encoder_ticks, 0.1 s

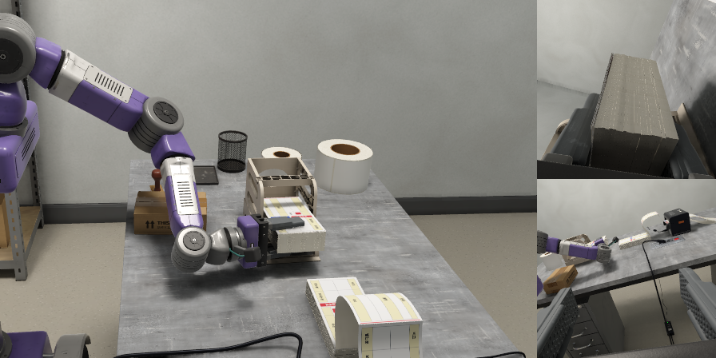R joints 32 51 7 98 50 79 37, 433 -120 256, -3 100 -7, 99 2 -11, 94. L joints 98 97 65 79 -21 -94 36, 214 736 75, -21 98 -1, 11 1 -99, 48. Torso joints 262. Camera 1206 447 681, -88 20 -42, 18 98 8
2410,2633,2131,3163,2620,2948,2466,94,3166,3151,2790,2944,1806,976,2460,48,262

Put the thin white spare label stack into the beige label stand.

2410,2633,2131,3162,2620,2949,2466,94,3178,3153,2775,2945,1798,976,2461,60,262
